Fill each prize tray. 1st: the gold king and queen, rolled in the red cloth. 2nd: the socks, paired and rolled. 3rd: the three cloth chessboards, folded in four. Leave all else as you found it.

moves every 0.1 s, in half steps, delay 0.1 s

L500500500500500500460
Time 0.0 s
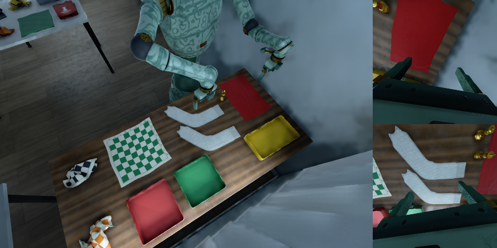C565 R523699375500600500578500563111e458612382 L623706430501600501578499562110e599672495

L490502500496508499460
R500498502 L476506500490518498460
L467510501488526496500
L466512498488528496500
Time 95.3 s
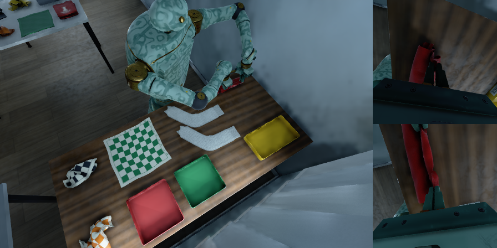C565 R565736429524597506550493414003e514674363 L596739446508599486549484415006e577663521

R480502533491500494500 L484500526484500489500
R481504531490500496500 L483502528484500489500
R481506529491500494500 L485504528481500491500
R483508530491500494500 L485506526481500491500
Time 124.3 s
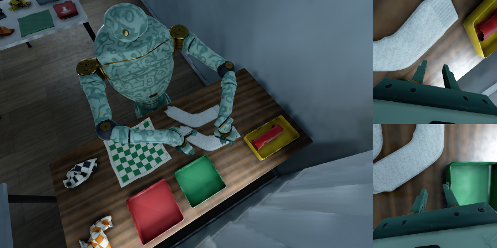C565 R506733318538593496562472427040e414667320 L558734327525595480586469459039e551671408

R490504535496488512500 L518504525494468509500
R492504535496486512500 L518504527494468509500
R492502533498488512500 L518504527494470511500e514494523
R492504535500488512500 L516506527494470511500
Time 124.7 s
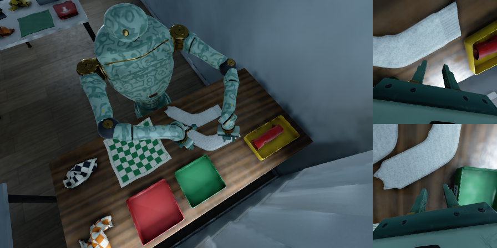C565 R504734326529596497572476434040e417664322 L563736333522596482596475485039e555671414

R492506537500488512500 L516508527494468511500
R492510537500490514500 L515512529496468512500
R494512537500492514500 L518512527496470512500
R493512539500492514500 L518512527494470511500
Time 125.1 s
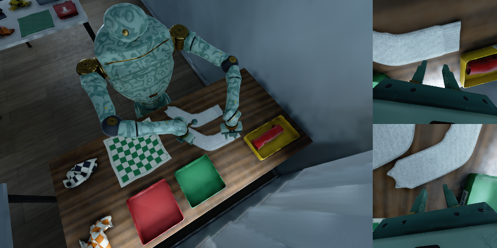C565 R502736333521598499578483440040e421663323 L566738338519597483598482506039e557671418

R493514539500490514500 L518514527494470511500
R495516540500490514500 L516514527494470511500
R495518542500490514500 L518516527496468512500
R495520542500490514500 L516518527496468512500
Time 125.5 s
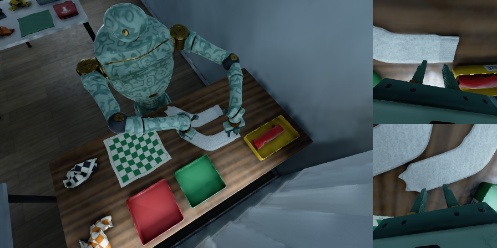C565 R501740341510599500583491445040e427663327 L570741344514597483595491529039e560673424

R497520542500490514500 L515518529494470511500
R497516540500492514500 L514514527494472509500
R498510526501494508500 L510508516497482506500
L503502505
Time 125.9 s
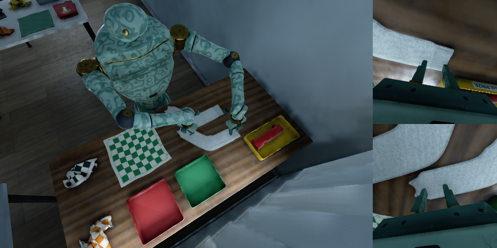C565 R501744350500600500588500452040e434664333 L573745350511598482586500550039e561674430

hold
hold
R500508502 L499508504
R499520504 L499516506
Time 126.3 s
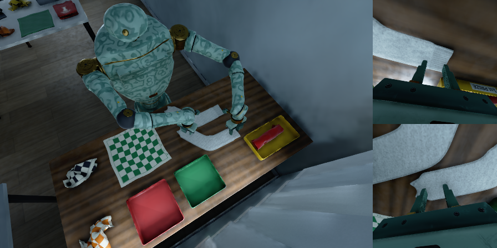C565 R500745350500600500588500452040e434665333 L573746350511598482586500550039e561675430

R499526506 L499520508
R499524506 L499518508
L497512506
R500504502
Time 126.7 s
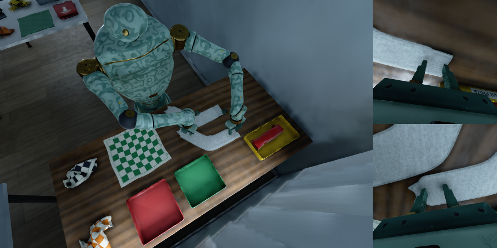C565 R501749351500600500588500452040e435668334 L573750351511598482586500550039e561676430

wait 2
R500502500 L500500500
R500504500 L500502500
R498504500
hold
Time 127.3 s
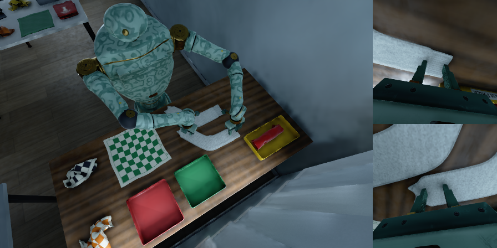C565 R501749351500600500588500452040e435668334 L573750351511598482586500550039e561677430

hold
R500504500500500500492 L500500502500500500492
hold
L500502500500500500492
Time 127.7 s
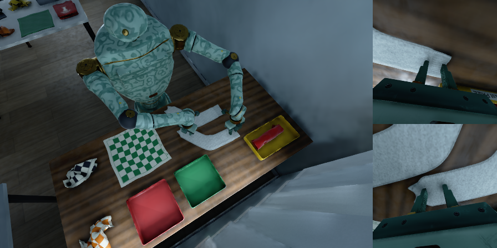C565 R501749351500600500588500452032e435668334 L573750351511598482586500550031e561677431

R498504500500500500492
L498500500500500500492
R498504500500500500492
L500500500500500500494
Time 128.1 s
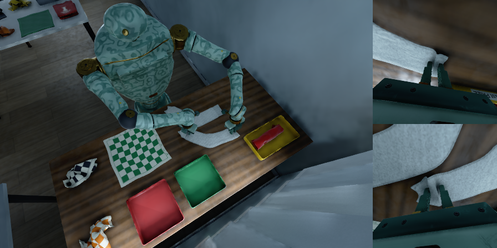C565 R501749351500600500588500452017e435668334 L573750351511598482586500550015e561677430

R498504500500500502493
L500500500500500500497
R498504500500500500496
L500500500500500500497
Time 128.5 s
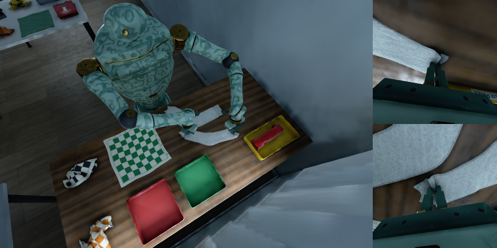C565 R501749351500600500588500452004e435668334 L573750351511598482586500550004e561677430

R498504500500502500497
hold
hold
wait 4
R502480500 L498476502
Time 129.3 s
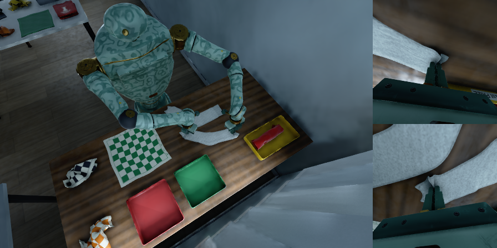C565 R501749351500600500587500451004e435668334 L573750351511598482586500550003e561677430

R504456501 L495452505
R502444500 L491440507
R500444502 L487444508
R494440501 L481444505e509468510
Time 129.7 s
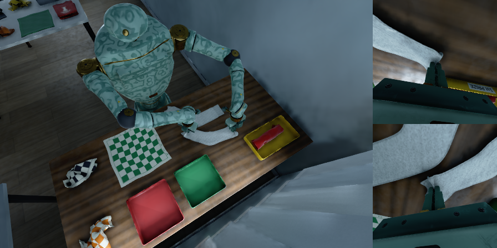C565 R501742351500600500587500451004e435663333 L572742352511598482586500550003e563673433

R485438504 L477442506
R477438506 L470440509
R472440508 L464444510
R468450511 L460454511
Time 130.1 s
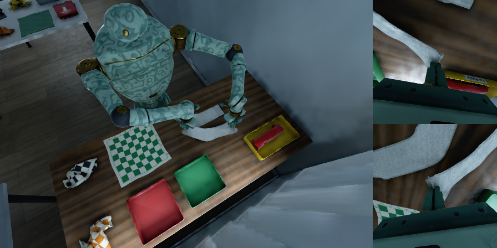C565 R498728352501600499587499451004e430652329 L566728354511598482586500550003e565665436

R465462514 L459464513
R461478518 L458476519
R458490521 L458490523
R459500530 L455498529
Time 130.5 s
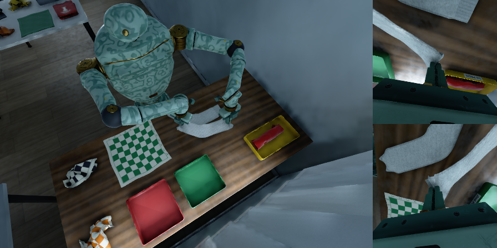C565 R490721355500600499587499451004e425647326 L557722357511598482586499550003e565662438

R460506536 L454504535
R469514539 L465512539
R479520541 L477520541
R491530543 L489530543
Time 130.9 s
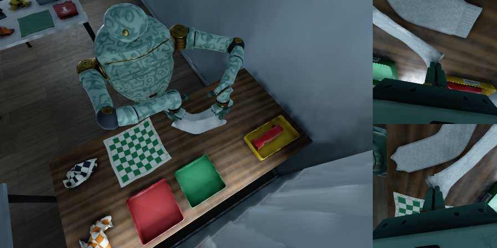C565 R482723362500600499587500451004e424649325 L549723364511598482586499550003e566663444

R496538546 L495538544
R498542546502498500500 L499542544
R499542544 L501544545
R499540542e524538516 L499542544
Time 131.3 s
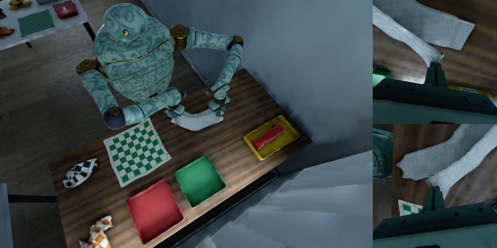C565 R482730371500600500587500452004e428653328 L548730373511598482586500550003e566665450

R497538542 L497538544
R495536542 L495538542
R495536542 L497538542
R497538542 L497540542
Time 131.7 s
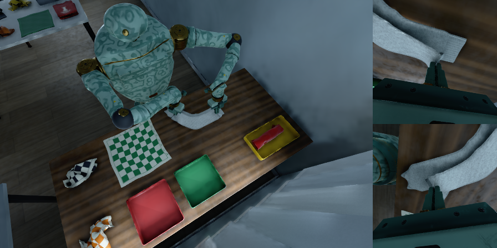C565 R481740381500600500588500452004e434662332 L547740383511598482586500550003e566668460

R498536538 L498536538
R498522524 L498522524
hold
hold
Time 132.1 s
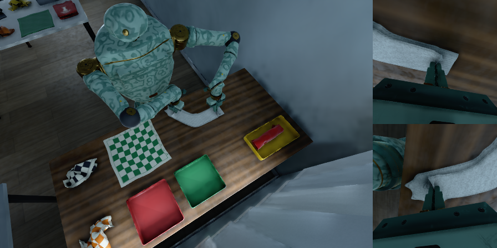C565 R481746387500600500588500452004e437666335 L547747389511598482586500550003e565669464

hold
hold
hold
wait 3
R496502501500500500540 L502502502500500500540
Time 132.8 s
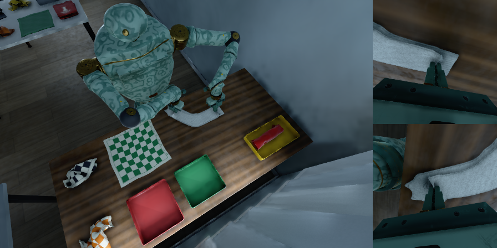C565 R481746387500600500588500452004e437666335 L547747389511598482586500550003e565669464

R493502503500500500540 L506504503
R495502503500500500523
hold
hold
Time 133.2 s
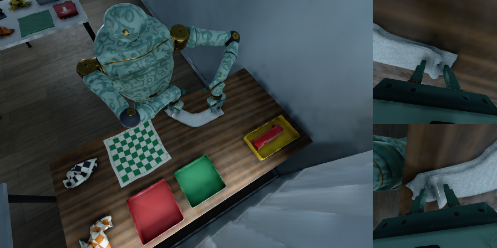C565 R480746387500600500588500452044e436666335 L548747390511598482586500550043e565669464

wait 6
R489482492500494500500 L503488505
R480464485500488500500 L507478507
R477458482500484500500 L507472507
R477460480500484500500 L509472506
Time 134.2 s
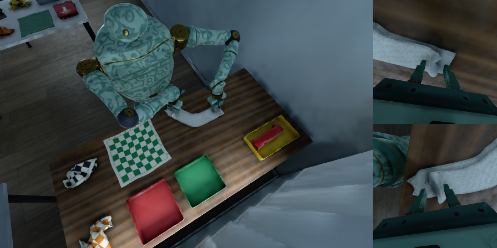C565 R477742385500600500590500457044e433661332 L549744391511598482586500550043e565668466

R479460480500484500500 L509474506
R479460482500484500500 L509474506
R477458482500484502500 L509472508
R479462482500484500500 L509474506
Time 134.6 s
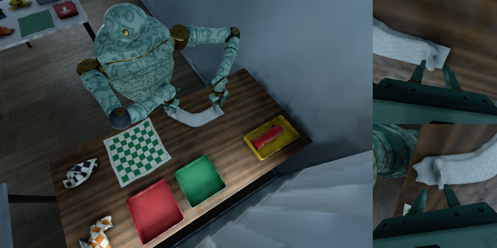C565 R473734382500600500594500467044e429655329 L551739392511598482586500550043e565666468

R488476490500490500500 L505486505
R494492497
L500498500
hold
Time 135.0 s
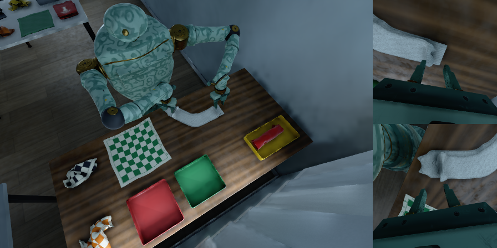C565 R470729379500600500597500474044e426651326 L552736393511598482586500550043e565665470

hold
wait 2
L504500503 B500498500
L505500505 B500496500
L507498505 B500495500
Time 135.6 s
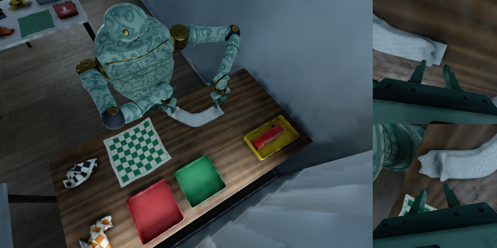C565 R470729379500600500597500474044e425651326 L552736393511598482586500550043e564665470

L511498508 B500493500
L516500511 B500491500
L518498511 B500489500
L520498512 B500488500
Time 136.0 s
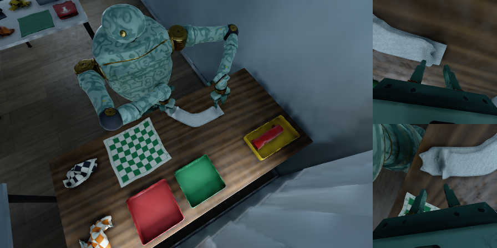C565 R467729377500600500597500474044e422651324 L552736393511598482586500550043e560664471

L522500514 B500487500
L524500516 B500486500
L524498516 B500485500
L526498516 B500485500
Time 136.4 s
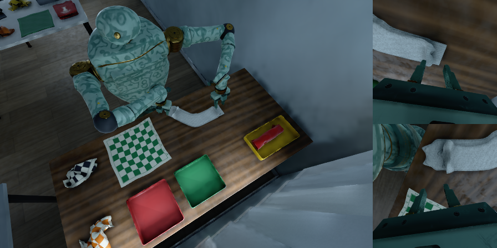C565 R463729375500600500597500474044e418651322 L552736393511598482586500550043e555663472

L528498517 B500484500
L528500517 B500484500
L528500517 B500483500
L528498517 B500484499
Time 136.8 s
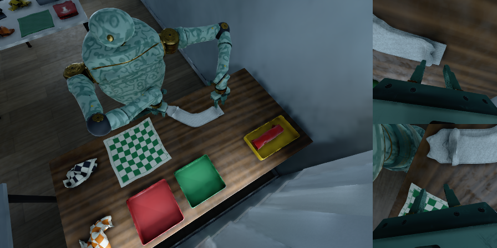C565 R456729371500600500597500474044e411651318 L552736393511598482586500550043e546662472

L528498517 B500484499
L526498516 B500485500
L524498514 B500486501
L522498514 B500487500
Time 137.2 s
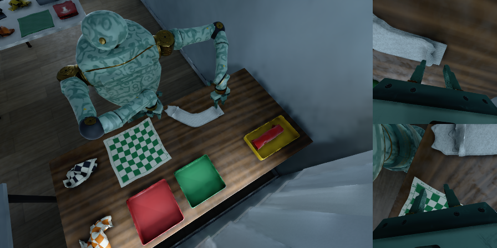C565 R450729367500600500597500474044e405651315 L552736393511598482586500550043e540661471

L520500514 B500488500
L516500511 B501489500
L515500509 B501491500
L513500508 B500493500
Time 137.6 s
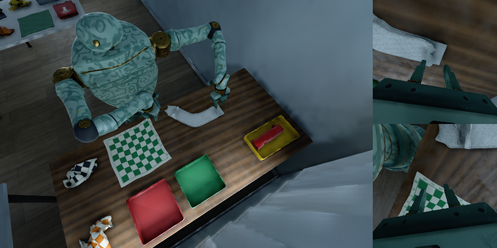C565 R446729365500600500597500474044e401651312 L552736392511598482586500550043e535660470

L509500508 B499494500
L505498505
L502498502 B500498500
hold
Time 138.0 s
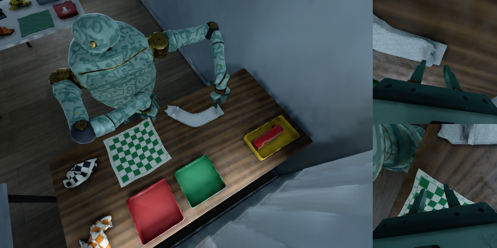C565 R444729364500600500597500474044e399651311 L552736393511598482586500550043e534660470

hold
hold
L498510498507500505510
L499522496514500511500
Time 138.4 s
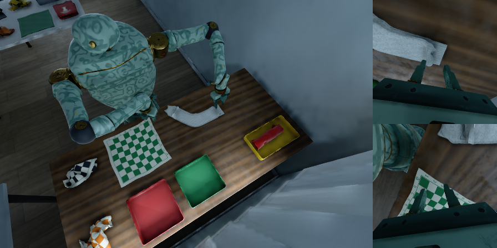C565 R444729364500600500597500474044e399651311 L552736393510598483586500550043e534660469

L497526495518500513500
L496524497516500513500
L496524499514502511500
L498526502511502508500
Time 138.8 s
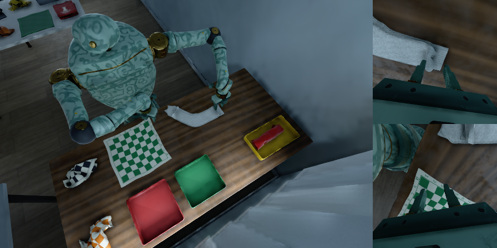C565 R444729364500600500597500474044e399651311 L552742392501600495586502550048e537664461

L500526502505500505500
L500524502
L500524502
L498524500
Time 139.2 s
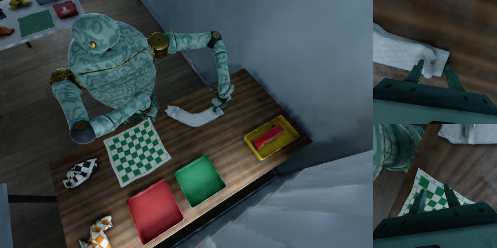C565 R444729364500600500597500474044e399651311 L552747392497600499587503550053e537665458

hold
L500504500
hold
hold
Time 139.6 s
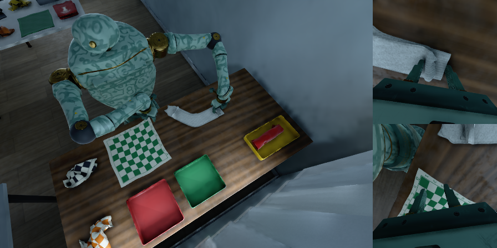C565 R444729364500600500597500474044e399651311 L551750392498600498587503550053e537666457

L500502500
L500504500
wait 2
L500504500500500500495
hold
L500504502500500500495
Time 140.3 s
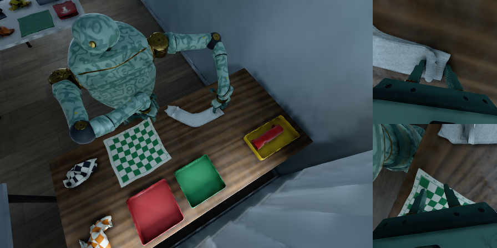C565 R444729364500600500597500474044e399651311 L551750392497600498587503550049e537666457

hold
L500504502500500498495
hold
L500504502502500500495
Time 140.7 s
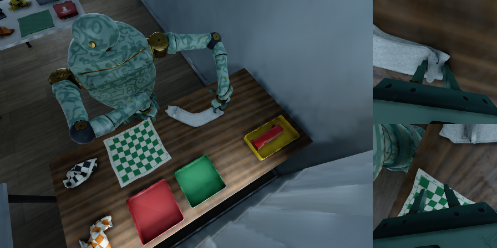C565 R444729364500600500597500474044e399651311 L551750392498600498587503550039e537666457

hold
L502504502500500500495
hold
L502504502500500498495
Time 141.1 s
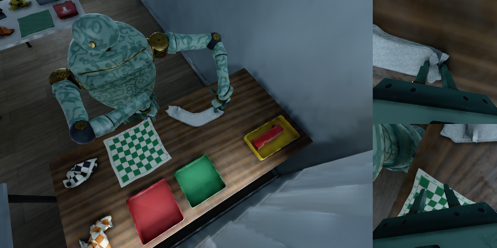C565 R444729364500600500597500474044e399651311 L551750392497600498587504550030e537666457

hold
L502504502500500498495
hold
L502504502502500500495
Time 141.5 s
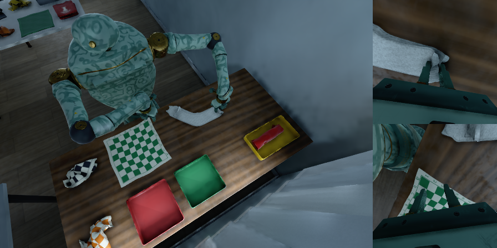C565 R444729364500600500597500474044e399651311 L551750392498600498587503550021e537666457

hold
L500504502500500500495
hold
L502504502500500498497
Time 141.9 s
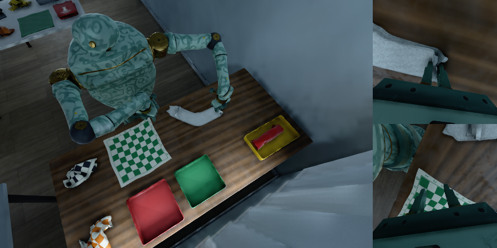C565 R444729364500600500597500474044e399651311 L551750392497600498587503550013e537666457

hold
L500504502500500500497
hold
hold
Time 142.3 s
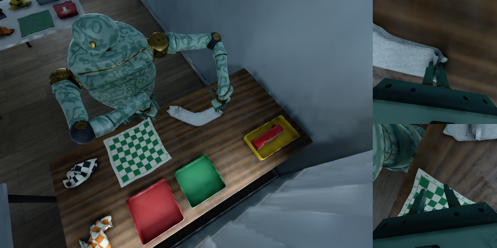C565 R444729364500600500597500474044e399651311 L551750392497600498587503550009e537666457

hold
L502506502502500498497
L502504502502500498505
L500504502500500500505
hold
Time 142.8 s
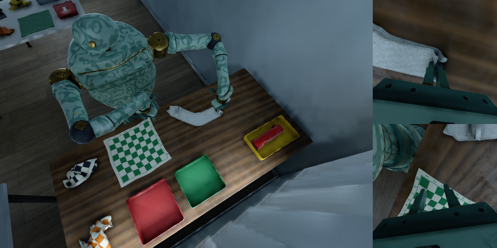C565 R444729364500600500597500474044e399651311 L551750392498600499587503550007e537667457

hold
hold
hold
L500488502506500489500
L498472502514500480500
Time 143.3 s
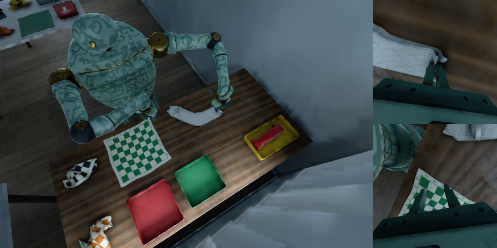C565 R444729364500600500597500474044e399651311 L551750392498600499587502550007e537666457

L496466499514500476500
L494470499514500476500
L492476497514500476500
L489482494516500476500
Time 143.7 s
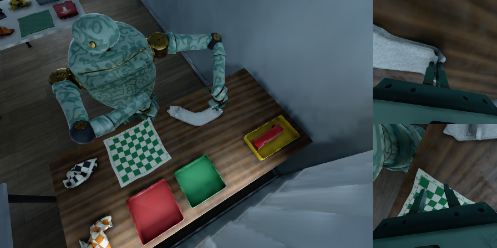C565 R444729364500600500597500474044e399651311 L551743392516598509585482549007e538666455

L487484494516500476500
L485486493515500474500
L483488491515500474500
L481490491514498476500
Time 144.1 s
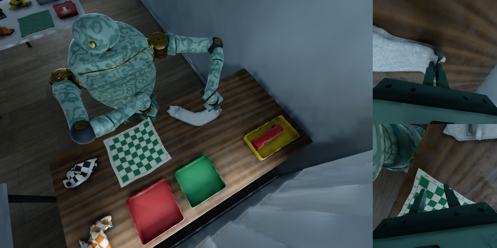C565 R444729364500600500597500474044e399651311 L548740390534592519580461546007e539667449

L481494491514498476500
L481498491514500476500e502504441
L480502488516500476500
L478504488516500476500
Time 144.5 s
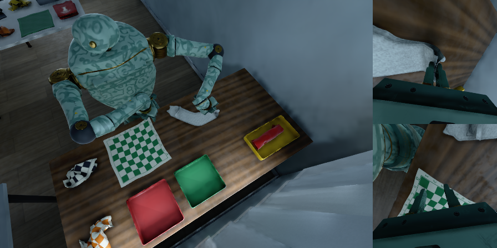C565 R444729364500600500597500474044e399651311 L543739387551581530570441540007e539669434

L478506488514500476500
L478510488514500476500
L476518488514498478500
L476524488512498480500
